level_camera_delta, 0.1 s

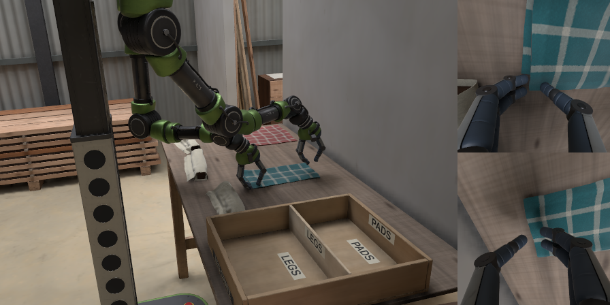R 301 623 1559, 9 100 1, -99 9 -12, 21, tips 0 -19 145, 12 18 146, -12 19 146. L 64 666 1446, 16 99 0, 96 -15 23, 19, tips 0 19 145, 12 -17 146, -12 -18 146. Base. Camera 685, -2 35 94, 100 4 0

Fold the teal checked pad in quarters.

R500500500500500500499t500500500i500501500m500500500 L499501500500500498491t500495500i500504501m500504501 B500500500
